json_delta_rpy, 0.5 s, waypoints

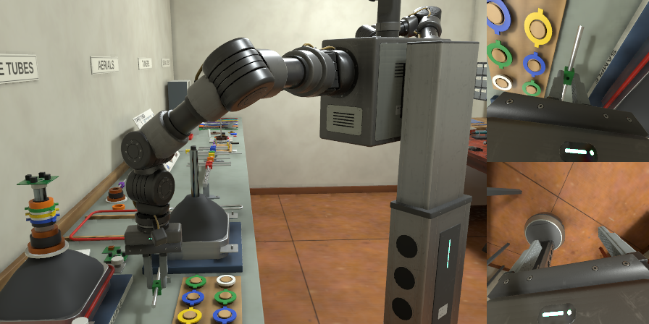R 398 -357 313, 0 -1 -100, 11 -99 1, 110. L 78 719 66, -1 1 -100, 52 85 0, 17. Base. Camera -692 1074 516, 77 -59 -23, -61 -79 -2

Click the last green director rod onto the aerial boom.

{"right": {"position": {"x": -0.2, "y": -0.3, "z": 0.0}, "rotation": {"roll": 0.1, "pitch": 0.0, "yaw": 0.0}}, "left": {"position": {"x": -0.3, "y": -0.4, "z": 79.9}, "rotation": {"roll": 0.1, "pitch": -0.1, "yaw": 0.0}, "grip": 0.00}, "base": {"forward": -0.2, "left": 0.0, "turn_left": 0.0}}
